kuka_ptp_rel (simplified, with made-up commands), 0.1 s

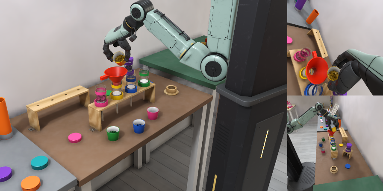R joints -27 -8 131 -9 -82 -21, 469 160 280, 22 -28 -94, 77 64 -1, 44, tips 19 23 148, 31 85 149, 8 86 150, -13 52 67. Torso joints 825. Camera -603 738 733, 74 -49 -47, -54 -84 2

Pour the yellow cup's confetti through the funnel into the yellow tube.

PTP_REL {A1 -3.15, A2 -1.15, A3 -0.49, A4 -5.13, A5 2.24, A6 1.66}
GRIP(29.2)
